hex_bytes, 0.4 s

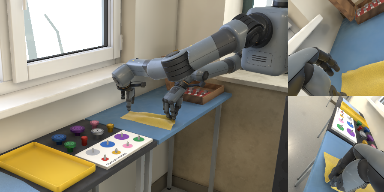R 148 585 1556, -1 100 0, -73 -1 -68, 0, tips 15 38 124, 23 46 123, 6 48 125, -14 43 56. L -49 556 1628, 4 98 18, -6 18 -98, 48, tips 17 -14 124, 26 -79 125, 6 -79 125, -13 -40 67. Base. Camera 618, 1 30 95, 100 -3 0

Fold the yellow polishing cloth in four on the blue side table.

800800800800800800FFF8008008008008008008008008008008008007F482B7FA7947A14917F3800800800800800800800800800800800800800800800
